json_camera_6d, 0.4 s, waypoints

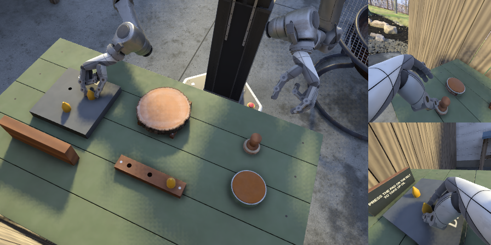R -318 -102 928, -14 97 18, -99 -15 6, 9, tips 16 34 133, 18 69 135, 7 49 68, -11 46 60. L 293 -59 781, -55 78 31, -69 -63 36, 52, tips 13 -17 134, 26 -85 136, 7 -85 135, -11 -43 71. Base. Camera 791, 4 -53 -85
{"right": {"position": [-0.318, -0.102, 0.928], "rotation": [-0.086, 0.169, -0.982, -0.986, -0.155, 0.059], "gripper": 0.009, "thumb": [0.016, 0.034, 0.133], "index": [0.018, 0.069, 0.135], "middle": [0.007, 0.049, 0.068], "ring": [-0.011, 0.046, 0.060]}, "left": {"position": [0.293, -0.059, 0.781], "rotation": [-0.473, 0.013, -0.881, -0.687, -0.631, 0.359], "gripper": 0.052, "thumb": [0.013, -0.017, 0.134], "index": [0.026, -0.085, 0.136], "middle": [0.007, -0.085, 0.135], "ring": [-0.011, -0.043, 0.071]}, "base": [0.000, 0.000, 0.000]}

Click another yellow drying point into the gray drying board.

{"right": {"position": [-0.320, -0.099, 0.931], "rotation": [-0.091, 0.184, -0.979, -0.986, -0.152, 0.063], "gripper": 0.011, "thumb": [0.016, 0.032, 0.132], "index": [0.017, 0.072, 0.135], "middle": [0.007, 0.048, 0.068], "ring": [-0.011, 0.046, 0.061]}, "left": {"position": [0.291, -0.058, 0.781], "rotation": [-0.474, 0.015, -0.881, -0.687, -0.631, 0.359], "gripper": 0.052, "thumb": [0.013, -0.016, 0.134], "index": [0.026, -0.085, 0.135], "middle": [0.006, -0.085, 0.135], "ring": [-0.011, -0.043, 0.071]}, "base": [0.000, 0.000, 0.000]}
